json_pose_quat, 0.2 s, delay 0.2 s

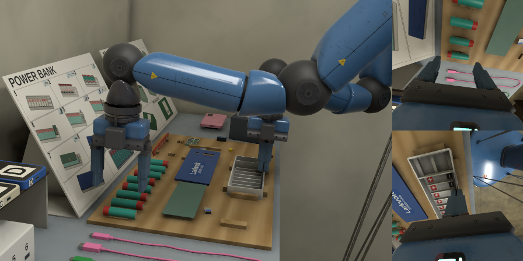R 355 -19 46, 0 0 -100, -100 0 0, 2. L 621 279 84, 0 0 -100, -100 1 0, 78. Base. Camera 359 1089 435, 14 -95 -28, -98 -17 7
{"right": {"position": [0.355, -0.019, 0.046], "rotation": [0.000, -0.706, 0.709, 0.001], "gripper": 0.002}, "left": {"position": [0.621, 0.279, 0.084], "rotation": [0.000, -0.705, 0.709, -0.002], "gripper": 0.078}, "base": [0.000, 0.000, 0.000]}

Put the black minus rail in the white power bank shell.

{"right": {"position": [0.355, -0.019, 0.044], "gripper": 0.014}, "left": {"position": [0.621, 0.280, 0.083]}}
